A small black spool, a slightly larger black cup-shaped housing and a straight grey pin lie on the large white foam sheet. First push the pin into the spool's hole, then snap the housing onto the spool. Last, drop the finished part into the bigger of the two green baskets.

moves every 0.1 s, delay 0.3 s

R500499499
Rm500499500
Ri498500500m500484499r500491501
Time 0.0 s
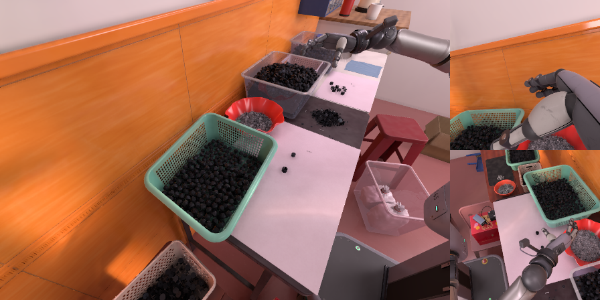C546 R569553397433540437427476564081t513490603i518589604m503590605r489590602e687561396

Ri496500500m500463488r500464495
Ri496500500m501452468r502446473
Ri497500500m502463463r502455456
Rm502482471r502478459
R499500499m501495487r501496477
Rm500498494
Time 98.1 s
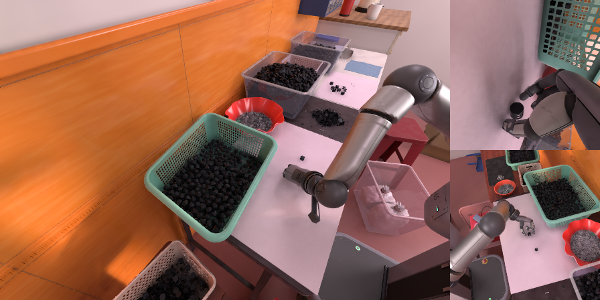C546 R560633350541571557419500558021t513516605i513562606m505536562r492534555e603552351

Rt499502499i500494499m500500499r500500499
Rt500503499m500500498r500500498
hold
Rm500500498r500500498
hold
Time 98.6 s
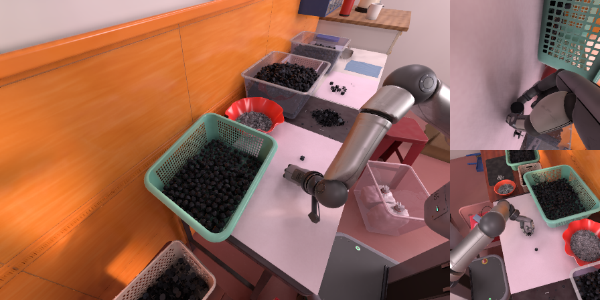C546 R560633349541571557419500558008t513524604i513553605m505536562r492534555e603552351

hold
Rm500500499
hold
R501500501
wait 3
R501497500498500501500
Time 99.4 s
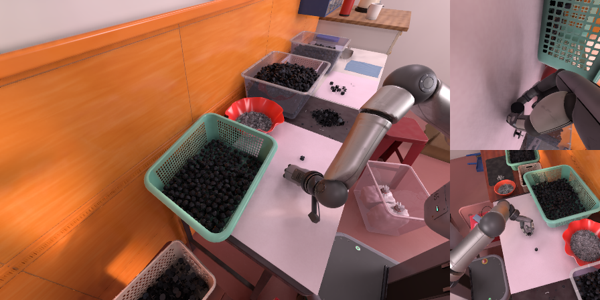C546 R560633350541571557419500558008t513524604i513552606m506536559r492534553e603552351

R502494501495499503500
R503489504490499507500
R504487506487499509500
R505488509484500511500
R506490510482500512500
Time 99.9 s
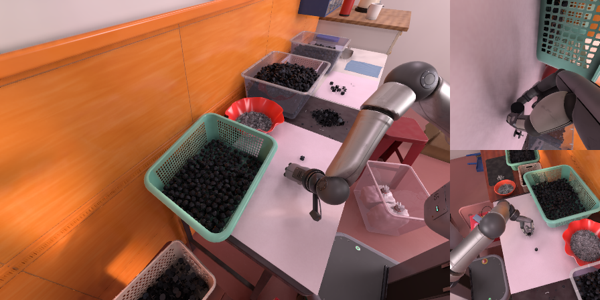C546 R560633350539574555418500558008t513524604i513552606m506536559r492534553e604551352

R507493512482500513500
R508494512482500513500
R508496512482500512500
R508496513482500512500
R508497513482500512500
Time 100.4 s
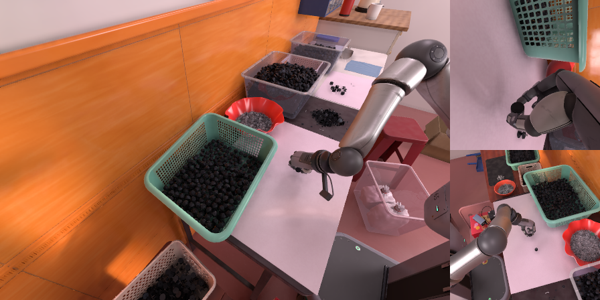C546 R562629354523591534418500557008t513524604i513552606m506536559r492534553e615545367

R508497513481500512500
R507497513481500512500
R507497513482500512500
R508497513482500513500e544522531
R508497512482500513500
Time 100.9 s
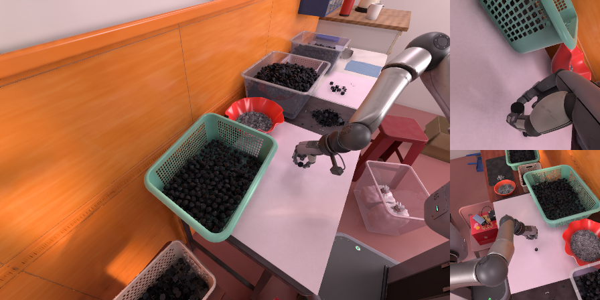C546 R565628359504600506418500557008t513524604i513552606m506536559r492534553e632546383

R508498513482500513500
R508499513482500512500
R508499514482500512500
R508500514482500512500
R508501515482500513500
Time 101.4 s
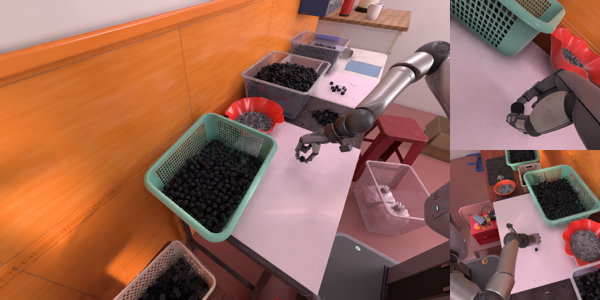C546 R568626364484596478418500557008t513524604i513552606m506536559r492534553e652555396

R508503515482500512500
R508504514484500511500
R506505511487500509500
R504505507492500506500
R502504503495500503500
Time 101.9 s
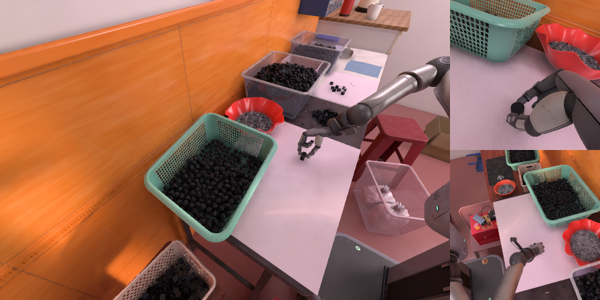C546 R571627370467581452418500557008t513524604i513552606m506536559r492534553e671567401

hold
R500501500
hold
hold
hold
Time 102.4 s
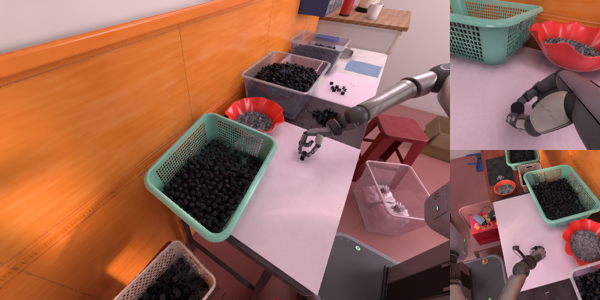C546 R573628372461573444418500557008t513524604i513552606m506536559r492534553e678572401

hold
hold
R499499498
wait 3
R499501499
R499502499
R500504499
R500505499
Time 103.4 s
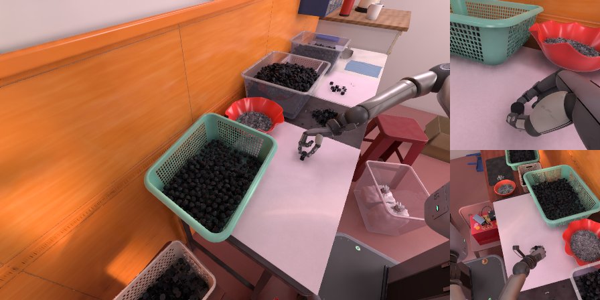C546 R572628372461573444418500557008t513524604i513552606m506536559r492534553e677572401

R500504499
R499503499
hold
hold
hold
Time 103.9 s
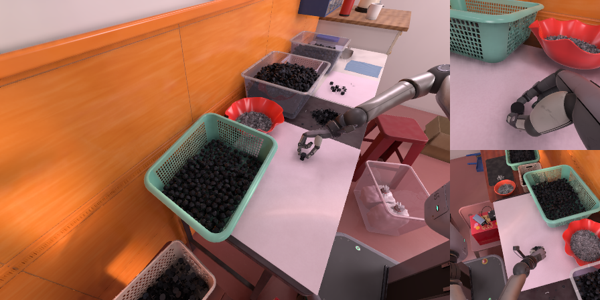C546 R572630372461573444418500557008t513524604i513552606m506536559r492534553e677573402

hold
R501500499
hold
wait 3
R500500499
R500501499
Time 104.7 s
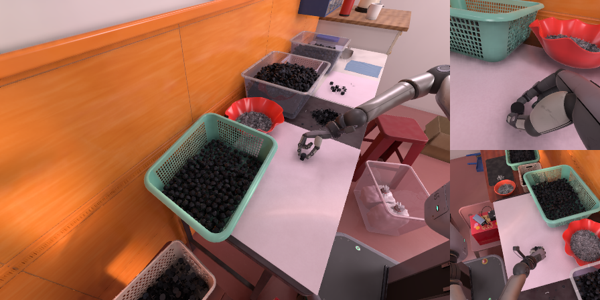C546 R573631372461573444418500557008t513524604i513552606m506536559r492534553e677574402

hold
hold
hold
hold
R499500500
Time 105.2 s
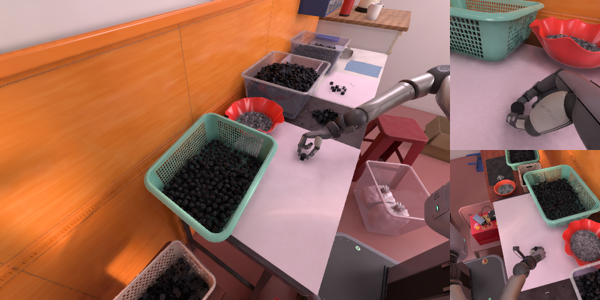C546 R573631372461573444418500557007t513524604i513552605m506536559r492534553e677574402

hold
hold
hold
hold
hold
hold
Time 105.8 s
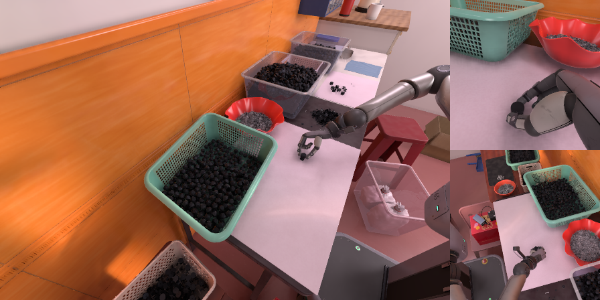C546 R572631372461573444418500557007t513524604i513552605m506536559r492534553e677574402

R499498499
hold
hold
hold
hold
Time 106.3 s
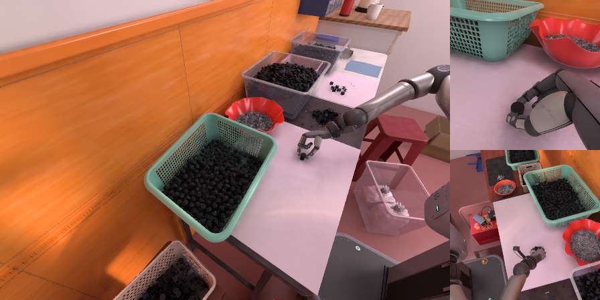C546 R572631372461573444418500557007t513524604i513552605m506536559r492534553e677574402

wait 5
R501500499
hold
hold
R500499499
hold
hold
hold
R499500499
hold
hold
hold
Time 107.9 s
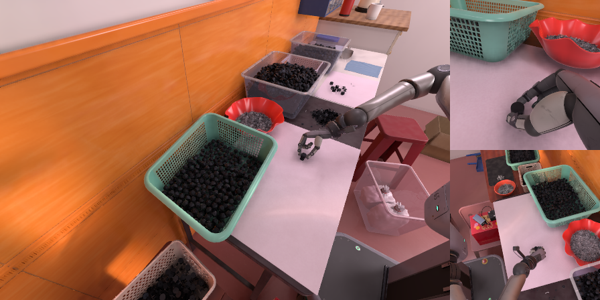C546 R573630372461573444418500557007t513524604i513552606m506536559r492534553e677574402

hold
R499499499
hold
hold
hold
R500500500
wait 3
R500500499499500502500
hold
R501500499499500502500
hold
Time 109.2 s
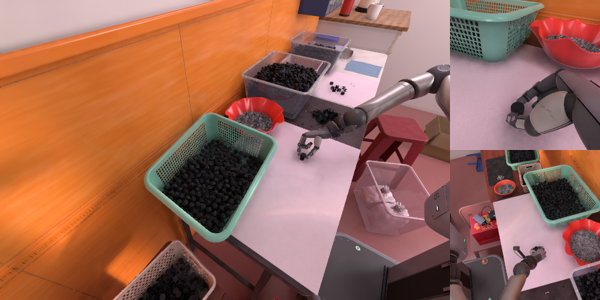C546 R572631372461573444418500557007t513524604i513552606m506536559r492534553e677574402

hold
hold
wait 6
R499500499
hold
hold
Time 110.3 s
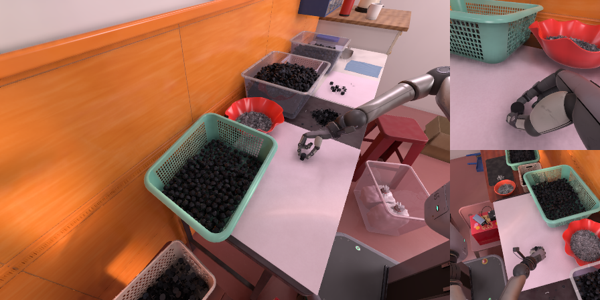C546 R572631372459571443418499557007t513524604i513552606m506536559r492534553e678575402

R500500499
hold
hold
R500500500
hold
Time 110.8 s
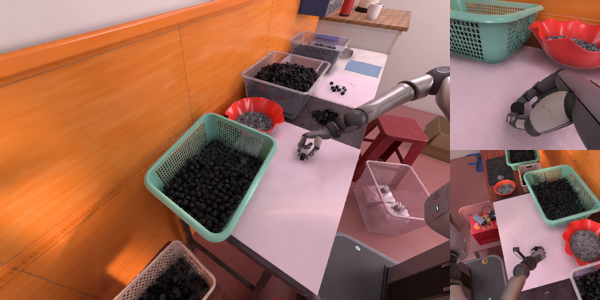C546 R572631372459571443418499557007t513524604i513552606m506536559r492534553e677575402

hold
hold
hold
hold
hold
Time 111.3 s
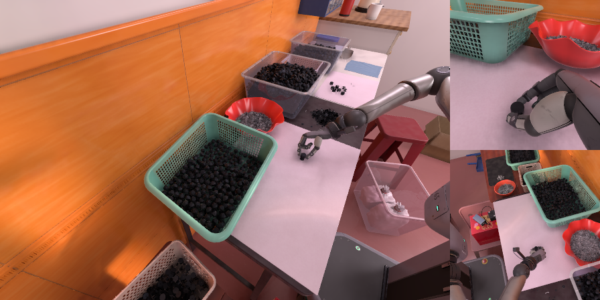C546 R572631372459571443418499557007t513524604i513552606m506536559r492534553e678575402

hold
R499500499
hold
hold
R500500499
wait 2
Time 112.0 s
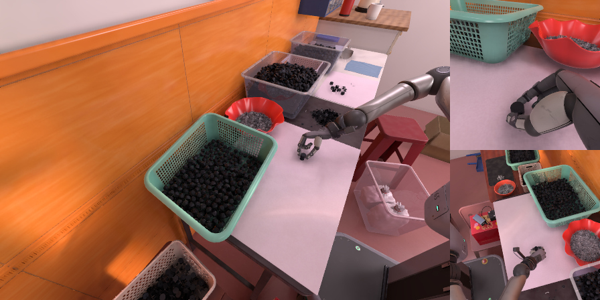C546 R572631372459571443418499557007t513524604i513552605m506536559r492534553e677575402

hold
R500500500
hold
hold
R499500499
hold
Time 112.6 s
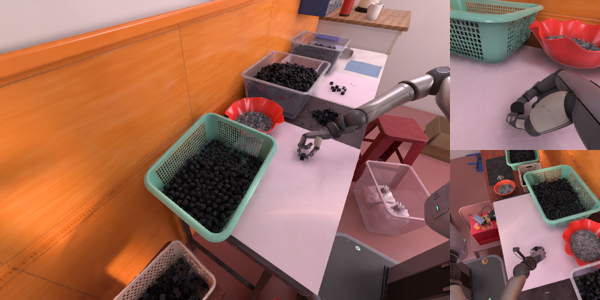C546 R572631372459571443418499557007t513524604i513552606m506536559r492534553e678575402

hold
R500500499
hold
hold
hold
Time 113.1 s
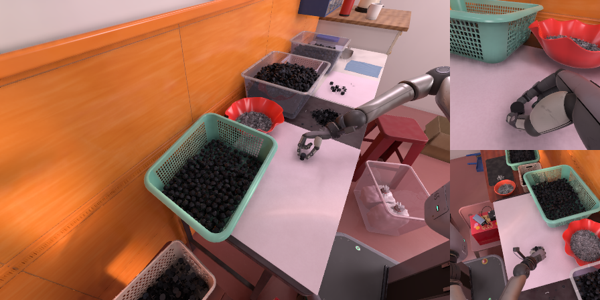C546 R572631372459571443418499557007t513524604i513552606m506536559r492534553e677575402

hold
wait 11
R500500500
hold
hold
hold
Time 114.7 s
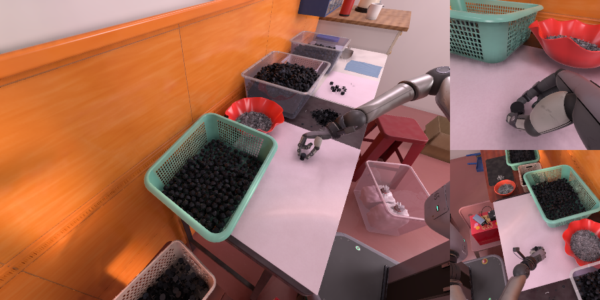C546 R572631372459571443418499557007t513524604i513552606m506536559r492534553e678575402

hold
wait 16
Rt499503500i501497499
hold
hold
R500499499
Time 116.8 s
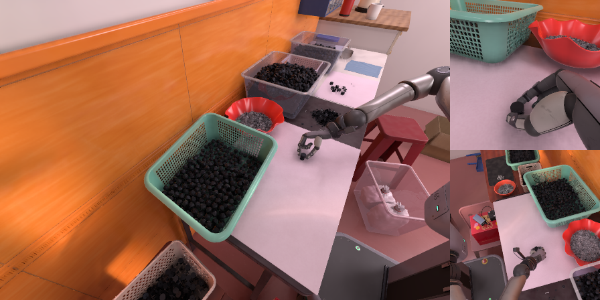C546 R572631372459571443418499557007t513524604i513552605m506536559r492534553e678575402

R500497499499500500500t499507498i500494498m500500499r500501499
R500497500497500502500t500509498i501492498m500500498r500500498
R500498500495500503500t500510497m500500497
R500500500494500504500i501491498r500500498
R500501500493500504500t501508498i501492498m500500497r500500498
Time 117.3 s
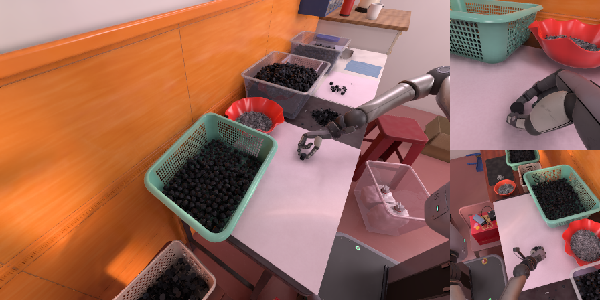C546 R573631372459571443418499557007t513524605i513552605m506536559r492534553e678575402

R500501500495500503500t501506499i501493498r500500498
R500500500t501504499i501494498m500501499r500501498
Rt501503499i500496498r500501500
Rt501503499i500497499m500500502r500501501
Rt501503499i500498499m500500503r500500502
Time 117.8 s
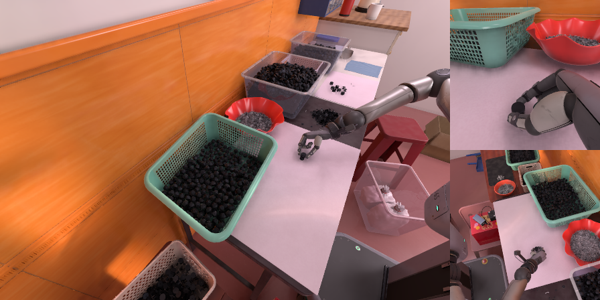C546 R573630373456563437418500557006t512525604i513552606m506537555r492534549e679577402

Rt501507498i501494498
R499500498500500496500t501509498i501491498m499500500r500500499
R498499498501500493500m500500498
R497499499501500494500r500501498
Rm500500498r500501498
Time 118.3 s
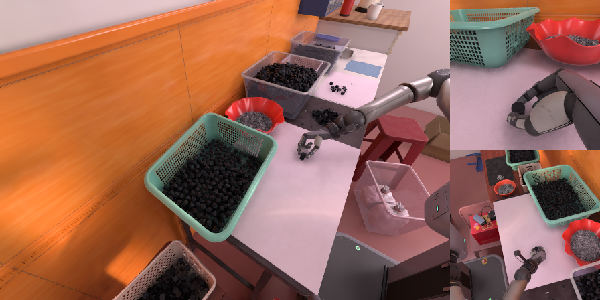C546 R573630373456563437418500557007t513525604i513552605m506537557r492535550e680577402

R500500499t501506499i501493498m500501498
Rt501505499i501495498m500500499r500499500
Rt501504499i501496499m500500501r500499501
Rt500503499i500498499m500499503r500499503
hold
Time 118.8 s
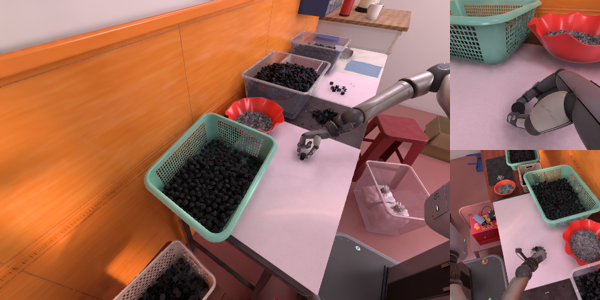C546 R572631372460566437418505557007t513525605i513551606m506537554r492536548e676572402

Rt500502499m500500503r500500503
R500501499t501505499i501495499e501505500
R500502499t501508498i501491498m500501500r500500499
Rt501509498m500500498
Ri501491497
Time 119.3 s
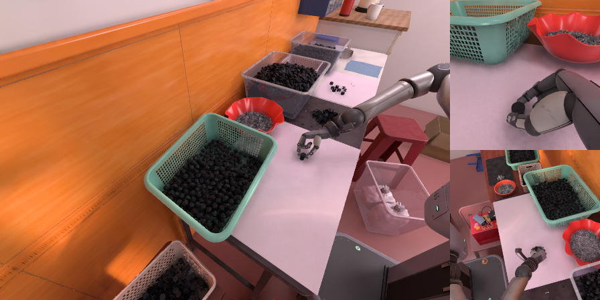C546 R572630372460566437418505557007t513525604i513552605m506537557r492535551e676572402

Rt500507498i501493497m500500498r500501498
Rt500505499i501494498m500500498
Rt500506499
Rt500508498i501492498
Rt501509498
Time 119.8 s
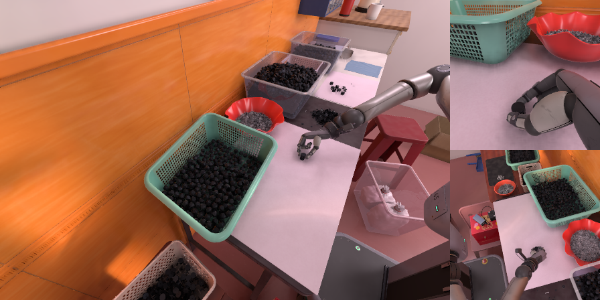C546 R572631372460566437418505557006t513526604i513551605m506537556r492535550e677574402

Rm500501499r500500499
R499498500t500507498i501493498
Rt500505499i501494499
R499498499t500504499i501496499m500499501r500500501
Rt500503499m500499503r500499502
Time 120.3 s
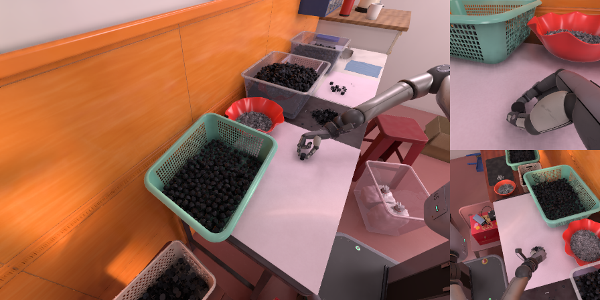C546 R572631372460566437418505557006t513526604i513551605m506537554r492536548e677574402

Rt500503499i500497499r500499503
Rt500502499m500500503r500499503
Ri500498499m499500503r500499503
Rt501505499i501496499
R500500499500500501500t501508498i501493498m499500500r500500499
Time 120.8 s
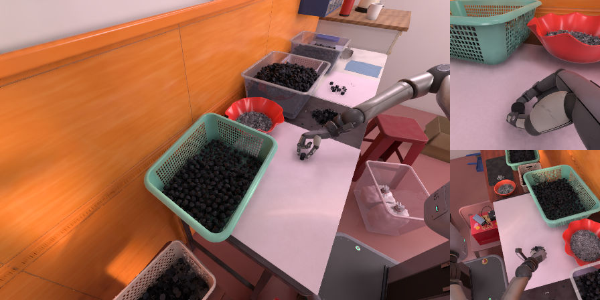C546 R572630372460566437418505557007t513525604i513552606m506537556r492535550e677573402

R501500499500500503500t501509498i501491498m500500498
Ri501491497r500500498
R501499500m501500497r500500498
Rr500501498
Rt501507498i501493498m500500498
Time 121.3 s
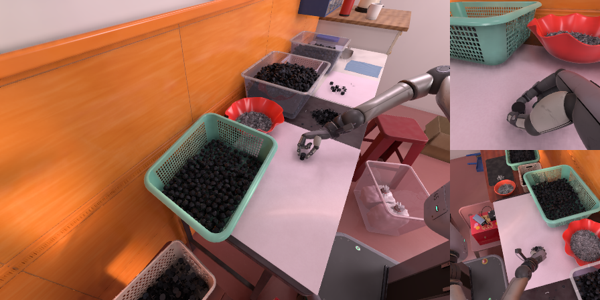C546 R572631372459566437418503557006t513526604i513552605m505537558r492534551e677574402

R500500499
Rt500509498i501492498m500501498r500501499
hold
hold
Rt501506499i501493498
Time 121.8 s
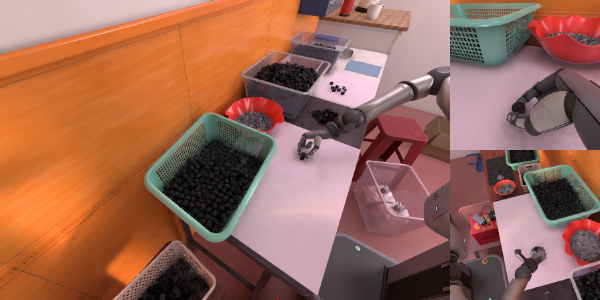C546 R572631372458565437418502557006t513526604i513551605m505537554r492535548e678575402

R499500499t501504499i501495498m500500501
Rt501503499i501496499m500499503r500499501
Ri500497499m500499504r500499502
Rt500503499r500499503
Ri500497499m500500503r500499503
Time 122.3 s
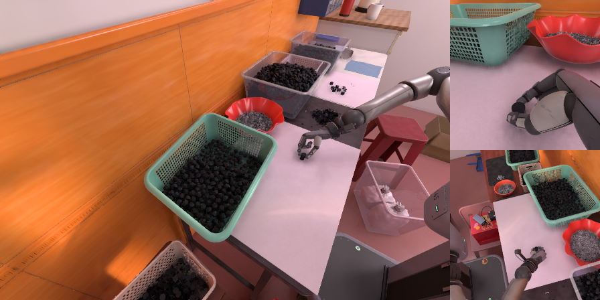C546 R572631372458565437418502557007t513525605i513551605m506538553r492536548e678575402

hold
hold
R500500499
R500501499
hold
hold
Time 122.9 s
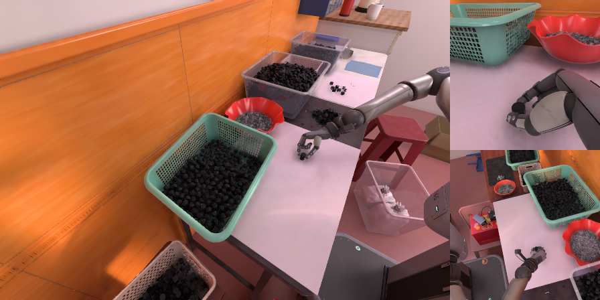C546 R572631372458565437418502557007t513525604i513552605m506537558r492534551e678575402

hold
hold
hold
hold
hold
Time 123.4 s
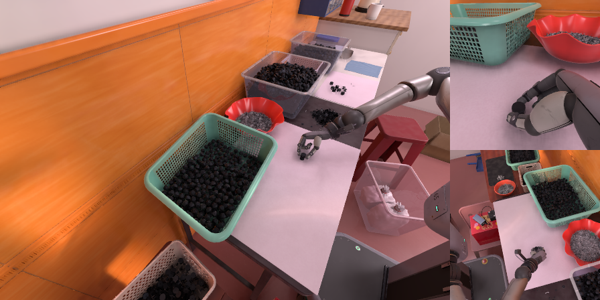C546 R572631372458565437418502557007t513525604i513552605m506537558r492534551e678575402

hold
R499500499
hold
hold
hold
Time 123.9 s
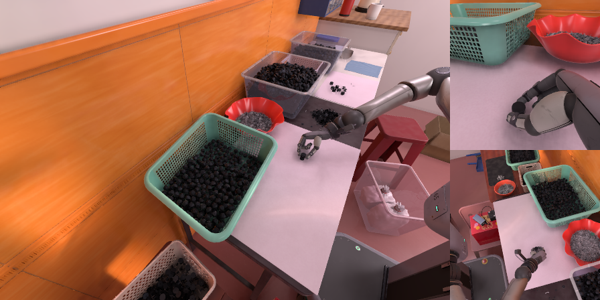C546 R572631372458565437418502557007t513525604i513552605m506537558r492534551e678575402

R500501498501506500500
R501501497501512500500
R502500498500516500500
R501498499500517501500
R501498499500517501500
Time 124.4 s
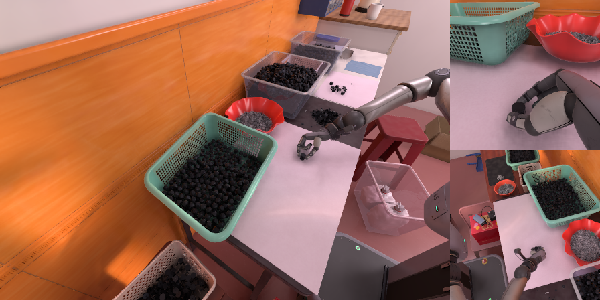C546 R572632372456566439420502560007t513525604i513552605m506537558r492534551e678577402

R500499499500515500500
R500499499500505500500
R499500499500494500500
R499500500500486500500
R499499501500484500500
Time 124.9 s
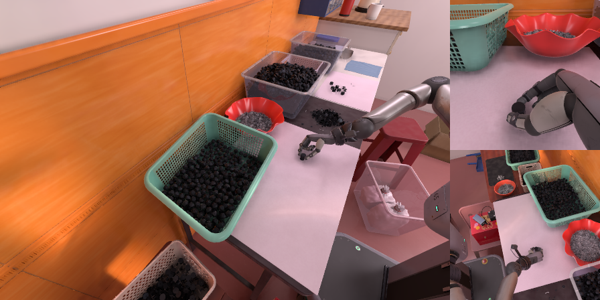C546 R572631372442565451437502578007t513525604i513552605m506537558r492534551e680583402

R498499500500483500500
R498499500500484500500
R498499501500489501500
hold
R500499500
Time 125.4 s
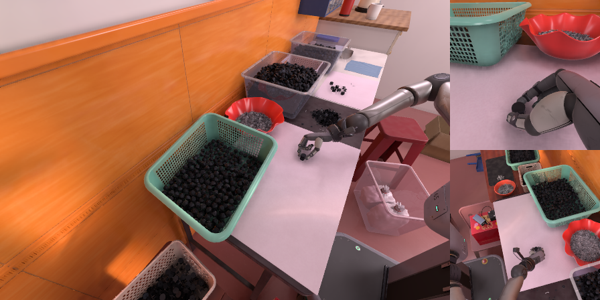C546 R572631372454565440422502563007t513525604i513552605m506537558r492534551e680581402

hold
hold
hold
R500501499
R500502499
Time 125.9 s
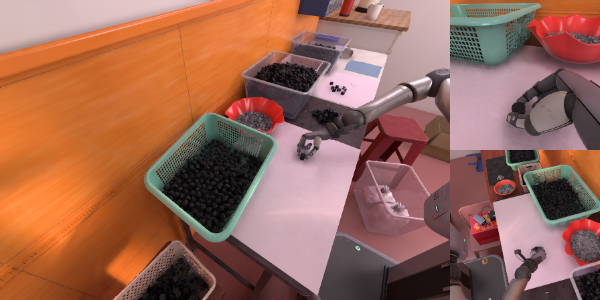C546 R572631372457565437418502557007t513525604i513552605m506537558r492534551e678577402

Re501505500
hold
hold
hold
hold
hold
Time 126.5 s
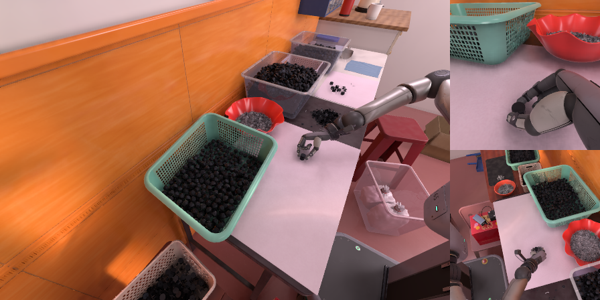C546 R572632372457565437418502557007t513525604i513552605m506537558r492534551e679578402

hold
R499500499
R499501499e500502500
R500502499
hold
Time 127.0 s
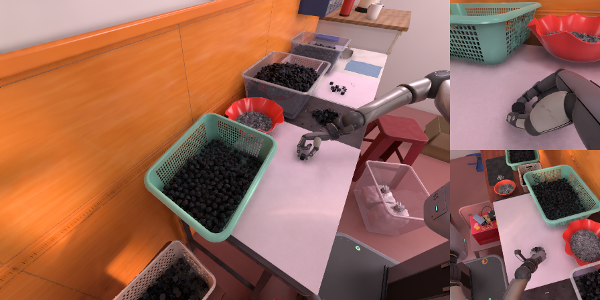C546 R572632372457565437418502557007t513525604i513552605m506537558r492534551e679578402

R500500499
hold
hold
Rr500500501
Rt500501500i500499500
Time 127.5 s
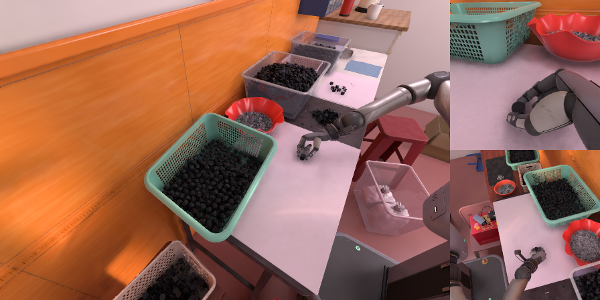C546 R572632372457565437418502557007t513525604i513552605m506537558r492534551e679579402

Rt500499500i500501500r500500499
Rt500498500i500502500r500500499
Rt500497500i500503500
Rt500496500i500504500
Rt500493500i500508500m500500501r500500502
Rm500500502r500500503
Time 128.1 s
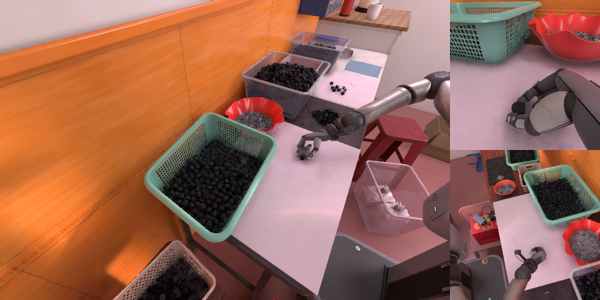C546 R572632372457565437418502557008t513524604i513553605m506537558r492534551e679579402

hold
Rm499500503r500500502
Ri500501500r500500502
hold
hold
